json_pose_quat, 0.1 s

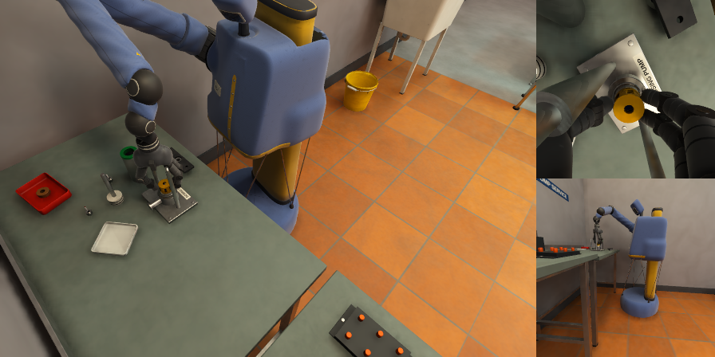R 535 212 889, -2 -1 -100, -91 41 2, 35, tips 0 -28 177, 15 30 178, -15 29 178. Base. Camera 689 932 1697, -42 -50 -76, -79 61 4
{"arm": {"position": [0.535, 0.212, 0.889], "rotation": [0.009, 0.541, -0.841, -0.003], "gripper": 0.035, "thumb": [0.000, -0.028, 0.177], "index": [0.015, 0.030, 0.178], "middle": [-0.015, 0.029, 0.178]}, "base": [0.000, 0.000, 0.000]}

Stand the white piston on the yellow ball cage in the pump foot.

{"arm": {"position": [0.536, 0.213, 0.904], "gripper": 0.051, "thumb": [0.000, -0.039, 0.177], "index": [0.015, 0.039, 0.178], "middle": [-0.015, 0.038, 0.178]}}
